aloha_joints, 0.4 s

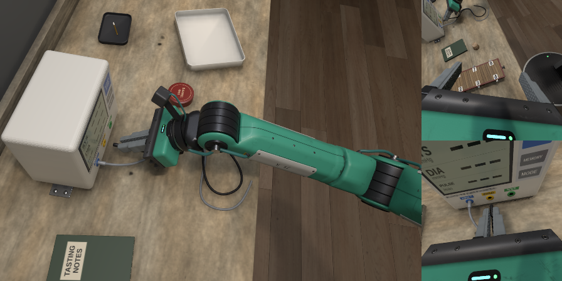R joints 6 38 9 100 -144 52 3, 654 -526 43, 83 -4 -55, -6 -100 -2, 6. L joints 55 26 -42 109 -85 86 -57, 514 4 240, -16 -73 -66, -83 46 -31, 110. Torso joints 657. Camera 525 -177 671, -6 -52 -85, -99 -7 11
[0.963, 0.458, -0.730, 1.898, -1.492, 1.499, -0.996, 1.00, 0.103, 0.657, 0.156, 1.738, -2.505, 0.910, 0.052, 0.06, 0.657]

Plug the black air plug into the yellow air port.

[0.963, 0.458, -0.730, 1.897, -1.492, 1.499, -0.997, 1.00, 0.119, 0.657, 0.144, 1.725, -2.505, 0.906, 0.045, 0.00, 0.657]
